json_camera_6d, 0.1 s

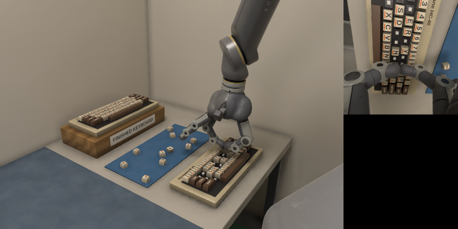R 149 93 854, -5 90 44, -84 -27 47, 0, tips 0 -12 158, 30 119 162, 0 8 160, -30 119 162. Camera 497, 0 -91 -41
{"arm": {"position": [0.149, 0.093, 0.854], "rotation": [-0.537, 0.345, -0.770, -0.842, -0.273, 0.465], "gripper": 0.000, "thumb": [0.000, -0.012, 0.158], "index": [0.030, 0.119, 0.162], "middle": [0.000, 0.008, 0.160], "ring": [-0.030, 0.119, 0.162]}}

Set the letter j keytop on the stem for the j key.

{"arm": {"position": [0.146, 0.084, 0.852], "rotation": [-0.540, 0.357, -0.762, -0.841, -0.275, 0.467], "gripper": 0.006, "thumb": [0.000, -0.018, 0.158], "index": [0.030, 0.123, 0.159], "middle": [0.000, 0.015, 0.160], "ring": [-0.030, 0.123, 0.159]}}
